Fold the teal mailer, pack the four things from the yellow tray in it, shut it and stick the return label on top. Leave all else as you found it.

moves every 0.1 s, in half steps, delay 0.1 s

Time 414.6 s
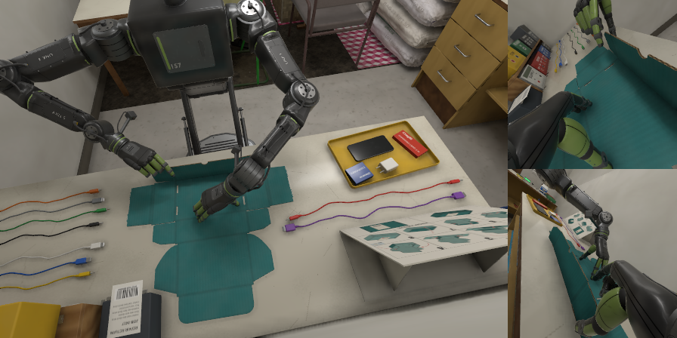C558 R415670359542588479578453459053t515500624i515593625m506544574r490540566l478540559e311613406 L460682334498600497598503519096t514513622i521395625m503395624r487393622l472396602e525633399

R504510485500486500500 L502538513
R508504473500476500500 Lt503498501m503497502
R510500463500470500500 Lt504498501
R513500460500464500500
R527494458500462500500e563460433 L503538511t505497501m504496502
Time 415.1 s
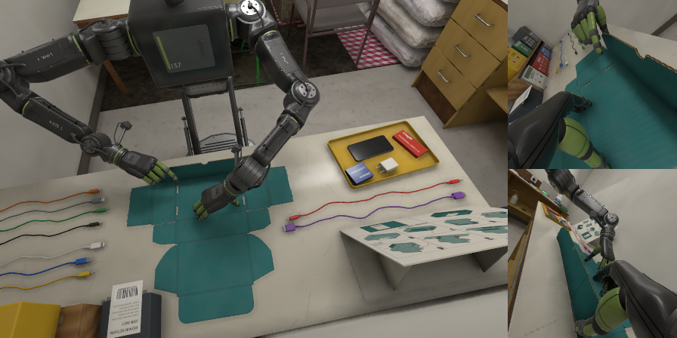C558 R416672354545588487585453476054t515500624i515593625m506544574r490540566l478540559e320601393 L460682334497600496598503519096t513514622i521395625m502395624r487393622l472396602e526633399

R541490458499464502500e563484439
R533494472499476502500 Lt505497501m504496502
R513496489500490500500 Lt505497501m504496502
R502498499t498501500 Lt505498501
Lt506500500m504495502
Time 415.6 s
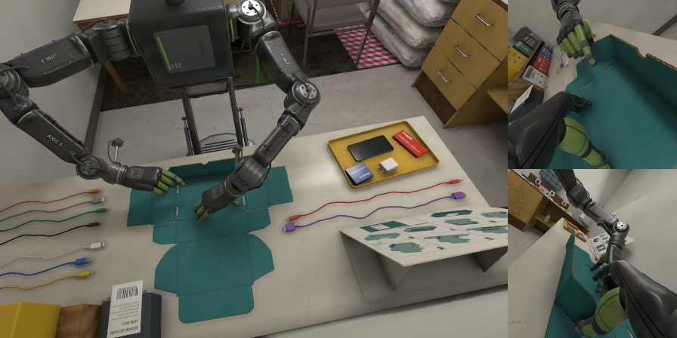C558 R423671347546589497588453495054t516500624i515593625m506544574r490540566l478540559e329599384 L460682333497600496598504519096t515513622i521395625m504395625r487393622l472396602e526633399

Lt506502499
Rt498501501 Lt505503499
R501500498t498502501 Lt505504498
R499500496 Lt505503499m503494501
hold
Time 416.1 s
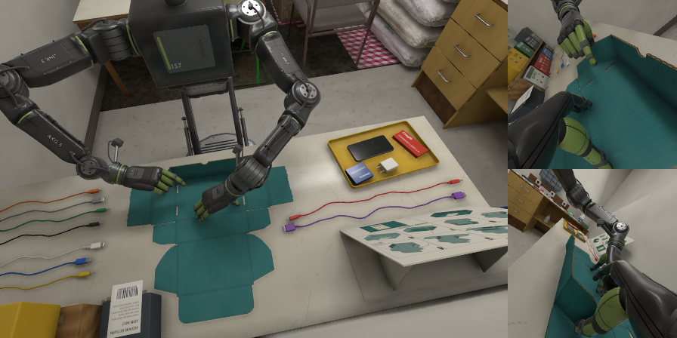C558 R423671347547588497588453495054t515500625i515593625m506544574r490540566l478540559e329599384 L460682333496600496598505519096t516515621i521395625m504395626r487393622l472396602e526633399

R499500498 Lt503502500m503494501
Lt503502499
Rt498501499 Lm503493500
R506496500500494500500 Lt502502499
R523490500500482500500t499501499e524498482
R543484504500474500500e540502470
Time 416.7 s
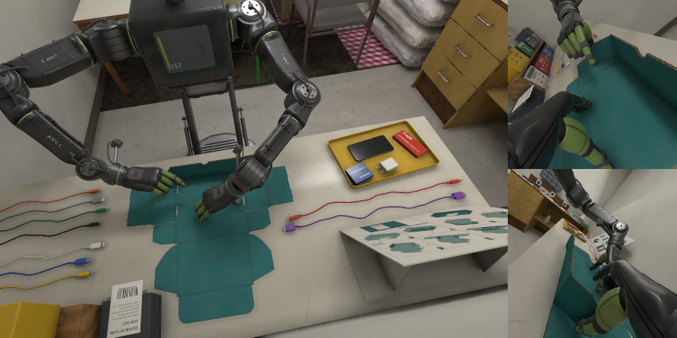C558 R424671347547588499588453498054t514500624i515593625m506544574r490540566l478540559e331599382 L460682334496600496598505520096t517516620i521395625m504394626r487393622l472396602e526634399

R559482511501480502500e539504472 Lt501501500m503493500
R565482520501492504500
R559488533500502506500 Lt500500499
R547490540498506508500t501502501 Lt500499500
R530498540498504506500
